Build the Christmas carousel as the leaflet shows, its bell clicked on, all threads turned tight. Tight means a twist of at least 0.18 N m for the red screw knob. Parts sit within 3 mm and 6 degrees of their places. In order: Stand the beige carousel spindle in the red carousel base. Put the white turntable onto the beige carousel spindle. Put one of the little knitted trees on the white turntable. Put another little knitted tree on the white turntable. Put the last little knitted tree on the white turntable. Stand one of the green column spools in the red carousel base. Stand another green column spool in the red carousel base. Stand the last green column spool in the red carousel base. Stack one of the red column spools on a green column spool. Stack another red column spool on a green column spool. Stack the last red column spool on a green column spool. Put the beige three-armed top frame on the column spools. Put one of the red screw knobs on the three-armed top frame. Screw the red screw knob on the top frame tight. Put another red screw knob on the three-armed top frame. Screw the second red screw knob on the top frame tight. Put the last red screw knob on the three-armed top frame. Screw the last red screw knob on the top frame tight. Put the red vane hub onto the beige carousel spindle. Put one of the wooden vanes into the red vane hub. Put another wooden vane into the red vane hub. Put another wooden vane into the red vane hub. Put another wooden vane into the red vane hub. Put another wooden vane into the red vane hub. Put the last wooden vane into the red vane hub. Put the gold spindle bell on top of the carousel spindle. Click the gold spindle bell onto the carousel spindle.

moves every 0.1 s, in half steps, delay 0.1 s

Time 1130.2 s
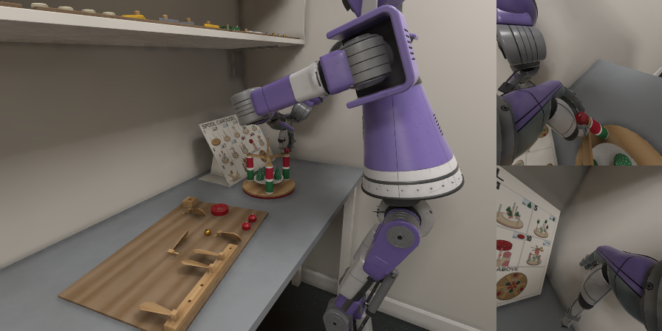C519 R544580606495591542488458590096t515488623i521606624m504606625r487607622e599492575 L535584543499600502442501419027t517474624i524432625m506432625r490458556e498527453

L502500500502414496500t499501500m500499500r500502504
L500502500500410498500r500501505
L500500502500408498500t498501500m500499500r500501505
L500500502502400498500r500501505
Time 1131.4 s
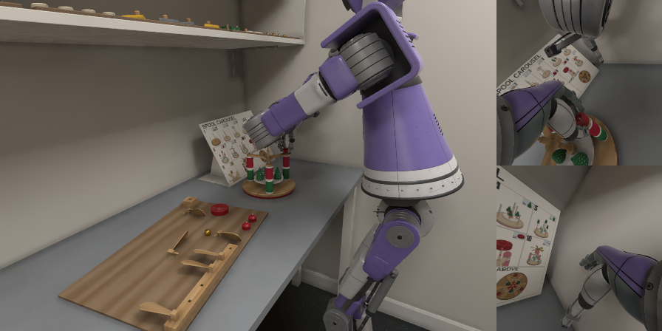C519 R544580606495591542488458590096t515488623i521606624m504606625r487607622e599492575 L535584543500600503547503412026t515474624i524433625m506433625r490460566e508543454

L500500500500514500500t500499500i500499500m500501500
L500500500500526500500t501488497i499504499m500505498r500500499
L500500500498558502500t502477492i499509497m499510495r500500497
L500500500498584504500t502475491i499511497m499512495e457452479
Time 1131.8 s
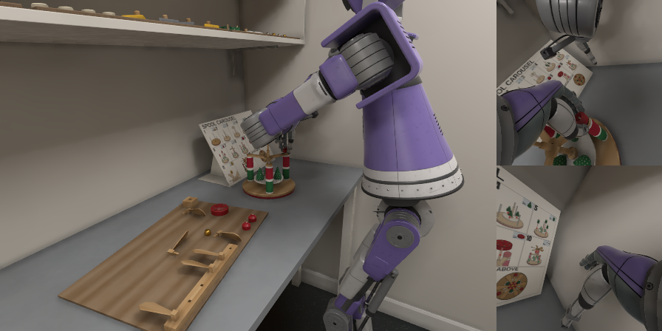C519 R544580606495591542488458590096t515488623i521606624m504606625r487607622e599492575 L535584543500600502524503403021t516471624i524435625m506435625r490460565e504540451

L500500500500592502500t501477492i499511497r500500497
L500500500500592500500t500479493i498510498r500500497
L500500500500588500500t500480493i498509497
L500500502500584502500t500482494i498508498m500510497r500500497
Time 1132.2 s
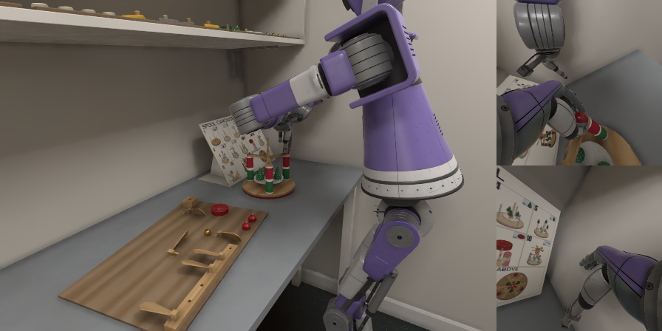C519 R544580606495591542488458590096t515488623i521606624m504606625r487607622e599492575 L535584542499600503457502410020t516470624i524436625m505435625r490460561e498529451

L500500502500568502500t499485495i499507498m501508497e506482530
L500498502500536500500t499486496i499505499r500499497
Lt498487497m501507498
Lt498487497i499504499m500506498r500499498
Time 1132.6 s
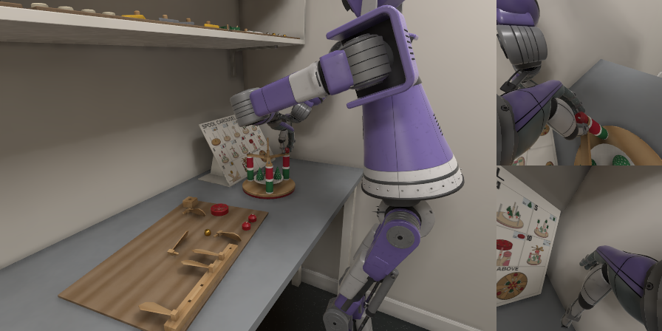C519 R544580606495591542488458590096t515488623i521606624m504606625r487607622e599492575 L535584543499600503431502428021t516471624i524436625m506436625r490459558e499527455

Lt498488497r500499499
L500500500500496500500t499493498i500502500m500503499
L500500500500488498500t500499500i500501500m500501500r500500501
L502500500500472498500t500501500i500499500m500499500r500501501e495508484
